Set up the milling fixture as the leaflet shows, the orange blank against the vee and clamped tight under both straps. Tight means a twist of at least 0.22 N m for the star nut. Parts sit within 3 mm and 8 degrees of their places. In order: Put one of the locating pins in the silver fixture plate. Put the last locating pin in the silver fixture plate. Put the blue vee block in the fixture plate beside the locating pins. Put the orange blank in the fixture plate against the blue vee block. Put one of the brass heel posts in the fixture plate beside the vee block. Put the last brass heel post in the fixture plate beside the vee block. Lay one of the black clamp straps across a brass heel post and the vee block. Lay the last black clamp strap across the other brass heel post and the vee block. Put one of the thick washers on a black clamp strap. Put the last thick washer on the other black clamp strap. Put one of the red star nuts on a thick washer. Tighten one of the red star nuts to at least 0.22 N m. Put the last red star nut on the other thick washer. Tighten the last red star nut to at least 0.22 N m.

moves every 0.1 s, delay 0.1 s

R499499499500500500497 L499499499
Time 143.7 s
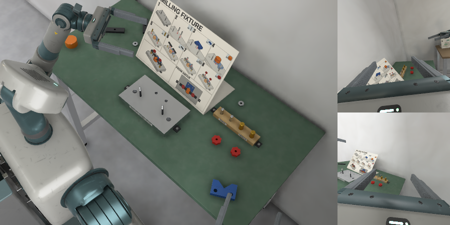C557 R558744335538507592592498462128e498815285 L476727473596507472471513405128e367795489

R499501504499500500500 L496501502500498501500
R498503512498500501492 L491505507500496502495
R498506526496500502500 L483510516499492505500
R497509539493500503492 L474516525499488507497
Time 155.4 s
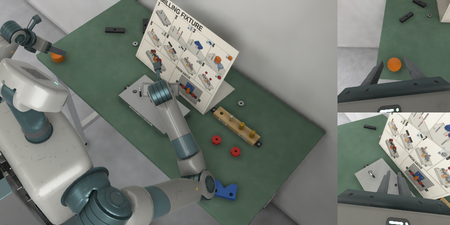C557 R497790469502575566600500497026e530790364 L379801526531583547583499445077e313795443

R568489470499514500500
R568492470499514500503
R568494470499514500500
R568497469500514500504
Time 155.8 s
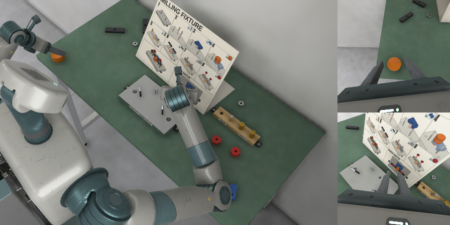C557 R519787459512576564598500482029e539787353 L379801526531583547583499445077e313796443

R569500469500515500500
R569502469500515500500
R569504469500515500500
R567506470500514500500
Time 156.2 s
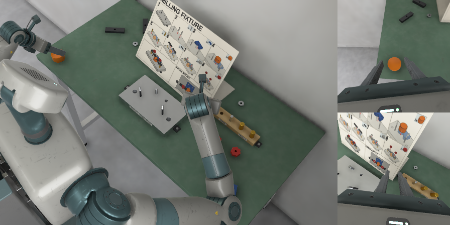C557 R541787450522576561594500466032e544785340 L379801526531583547583499445077e313796443

R558513475500512499500
R547519483500509499503
R530522492500506499500
R517521498
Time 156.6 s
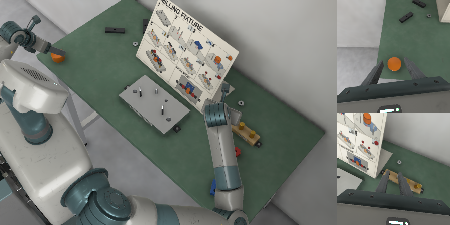C557 R559791442529576558589500455035e546785331 L379801526531583547583499445077e313796442

R507515500
hold
hold
hold
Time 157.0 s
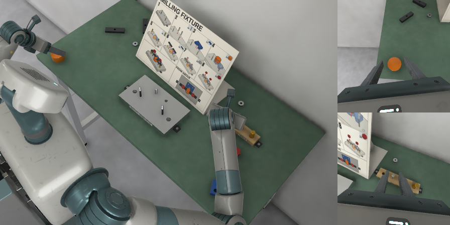C557 R562796442531576557588500453035e545787330 L379801526531583547583499445077e313796442

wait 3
R500505501
R501512503
R502519504500500501500
R503522505
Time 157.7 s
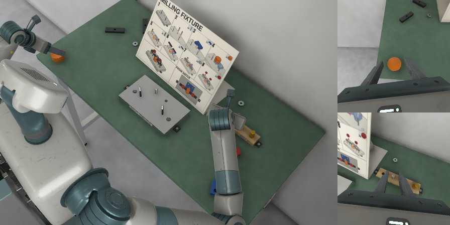C557 R562798443531576557588500453035e544788330 L379801526531583547583499445077e313796442

R503520504
R502517503
R501510502
hold
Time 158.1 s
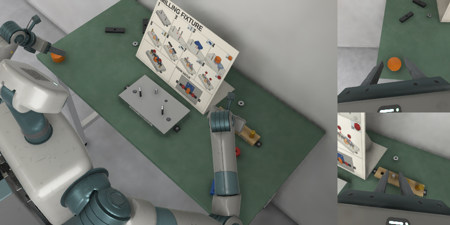C557 R563805445530576557588500453035e542790330 L379801526531583547583499445077e313796442

hold
R500500499500500500465
hold
hold
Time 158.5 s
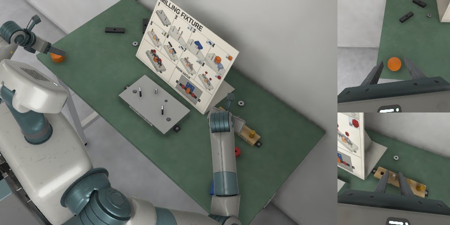C557 R563806445530576557588500453011e542790330 L379801526531583547583499445077e313796442

hold
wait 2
R500491499
R500482499
R498468499e506490510
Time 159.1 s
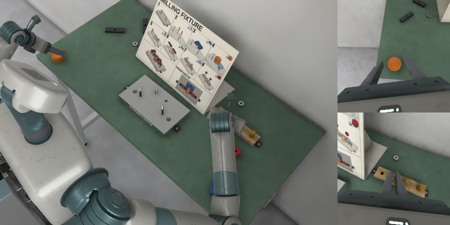C557 R563805445530576557588500453011e543790330 L379801526531583547583499445077e313796442

R493460501501499500500
R478460506500497500500
R463466511500496500500
R448476516500495500500
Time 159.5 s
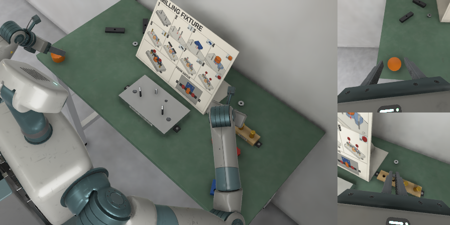C557 R560793446529576558589500454011e544786336 L379801526531583547583499445077e313795442

R440485518500494500500
R436491520500493500500e492498533
R435494520500493500500e495494531
R435497520500493500500e499488530
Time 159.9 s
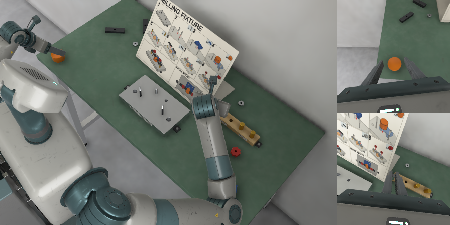C557 R541788453526576560592500460011e542785347 L379801526531583547584499445077e313795442

R435500520500493500500e498487531
R435503519500493501500e493491532
R434505519500493501500e493489533
R436506519500493501500e489493534
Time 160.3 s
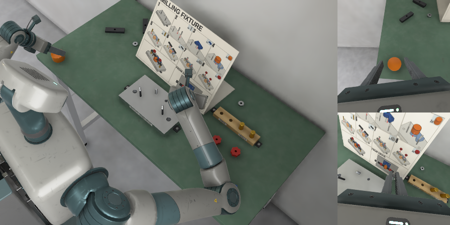C557 R520789460522576561594500467011e541782357 L379801526531583547584500445077e313795442

R440508518500494500500e490491533
R452514514500495500500e493492524
R467520509e496497512
R482522503500498501500e497504501
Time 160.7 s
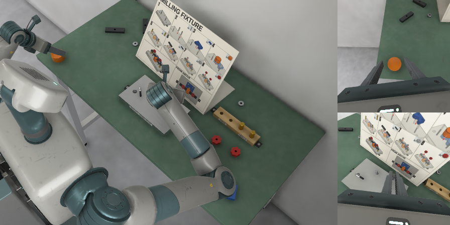C557 R502792466518576562596499473011e538779366 L379801526531583547584499445077e313795442

R492520500
R497513499
hold
hold
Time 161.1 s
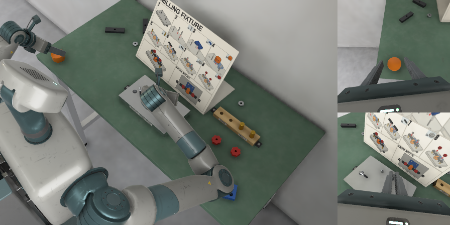C557 R499799467517576563597500474011e537781365 L379801526531583547583499445077e313795442

hold
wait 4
R501501499
R501503499500500499500
R501504499
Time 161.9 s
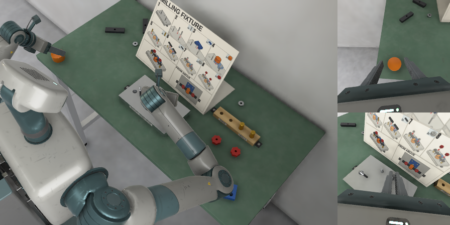C557 R499799467517576563597500474011e537782365 L379801526531583547583499445077e313795442

R500504499
R500504499
R500505498
R500509498
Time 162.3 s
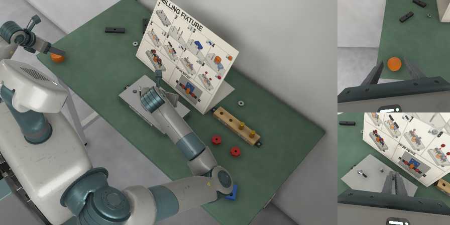C557 R499801467517576562597500474011e537782364 L379801526531583547583499445077e313795442

R500512498
R500511499
hold
hold
